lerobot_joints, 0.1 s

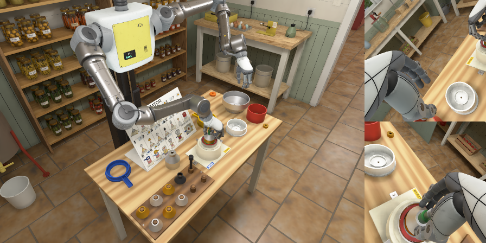R joints 50 18 -70 90 41 -64 52, 581 93 126, -29 4 -96, 83 51 -23, 39, tips 14 21 134, 26 73 135, 7 79 136, -11 45 65. L joints 49 95 -79 125 49 -26 43, 542 408 282, 0 0 -100, -91 41 0, 42, tips 14 -21 134, 26 -80 135, 7 -80 135, -11 -44 71. Torso joints 869. Base. Camera 1123 -688 971, -54 56 -63, 72 69 -1
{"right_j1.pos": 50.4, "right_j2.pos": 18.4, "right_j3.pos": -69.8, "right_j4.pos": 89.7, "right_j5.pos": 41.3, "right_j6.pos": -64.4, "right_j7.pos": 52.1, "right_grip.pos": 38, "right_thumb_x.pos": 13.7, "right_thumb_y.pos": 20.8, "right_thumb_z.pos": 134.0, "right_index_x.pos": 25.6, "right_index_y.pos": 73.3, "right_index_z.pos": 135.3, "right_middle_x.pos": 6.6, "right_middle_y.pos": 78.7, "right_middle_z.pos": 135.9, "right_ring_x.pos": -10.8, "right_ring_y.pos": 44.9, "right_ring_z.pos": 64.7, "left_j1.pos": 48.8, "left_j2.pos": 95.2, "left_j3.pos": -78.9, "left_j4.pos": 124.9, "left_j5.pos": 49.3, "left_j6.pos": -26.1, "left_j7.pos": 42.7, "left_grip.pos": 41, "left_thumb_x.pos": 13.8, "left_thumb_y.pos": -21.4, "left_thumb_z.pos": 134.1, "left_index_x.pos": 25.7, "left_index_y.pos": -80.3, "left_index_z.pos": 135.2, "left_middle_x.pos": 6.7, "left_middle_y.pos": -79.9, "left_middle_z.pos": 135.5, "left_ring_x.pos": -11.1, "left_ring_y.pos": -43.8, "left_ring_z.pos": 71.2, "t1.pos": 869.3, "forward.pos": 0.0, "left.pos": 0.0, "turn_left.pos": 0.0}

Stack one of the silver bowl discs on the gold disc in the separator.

{"right_j1.pos": 49.6, "right_j2.pos": 17.7, "right_j3.pos": -70.3, "right_j4.pos": 88.0, "right_j5.pos": 40.5, "right_j6.pos": -63.0, "right_j7.pos": 51.6, "right_grip.pos": 24, "right_thumb_x.pos": 11.7, "right_thumb_y.pos": 26.7, "right_thumb_z.pos": 133.0, "right_index_x.pos": 25.4, "right_index_y.pos": 72.0, "right_index_z.pos": 135.1, "right_middle_x.pos": 6.6, "right_middle_y.pos": 74.3, "right_middle_z.pos": 134.7, "right_ring_x.pos": -10.8, "right_ring_y.pos": 44.7, "right_ring_z.pos": 64.5, "left_j1.pos": 48.8, "left_j2.pos": 95.2, "left_j3.pos": -78.9, "left_j4.pos": 124.9, "left_j5.pos": 49.3, "left_j6.pos": -26.1, "left_j7.pos": 42.7, "left_grip.pos": 41, "left_thumb_x.pos": 13.8, "left_thumb_y.pos": -21.5, "left_thumb_z.pos": 134.1, "left_index_x.pos": 25.7, "left_index_y.pos": -80.0, "left_index_z.pos": 135.1, "left_middle_x.pos": 6.7, "left_middle_y.pos": -80.0, "left_middle_z.pos": 135.5, "left_ring_x.pos": -11.1, "left_ring_y.pos": -44.1, "left_ring_z.pos": 70.4, "t1.pos": 869.4, "forward.pos": 0.1, "left.pos": -0.1, "turn_left.pos": 0.0}
